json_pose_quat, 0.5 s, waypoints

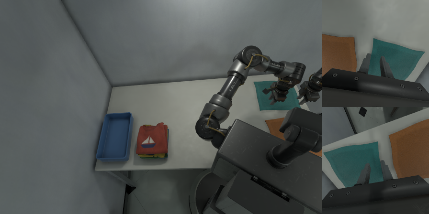R 637 -70 103, 6 4 -100, -85 -52 -7, 30. L 554 66 103, 6 3 -100, 85 52 7, 27. Base. Camera -280 142 1074, 38 42 -83, 58 -80 -14
{"right": {"position": [0.637, -0.070, 0.103], "rotation": [0.032, -0.871, 0.491, -0.016], "gripper": 0.030}, "left": {"position": [0.554, 0.066, 0.103], "rotation": [0.017, 0.489, 0.872, 0.029], "gripper": 0.027}, "base": [0.000, 0.000, 0.000]}

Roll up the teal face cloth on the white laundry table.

{"right": {"position": [0.641, -0.074, 0.015], "rotation": [0.027, -0.859, 0.511, -0.016]}, "left": {"position": [0.560, 0.066, 0.016], "rotation": [0.014, 0.484, 0.875, 0.027]}, "base": [0.000, 0.000, -0.001]}
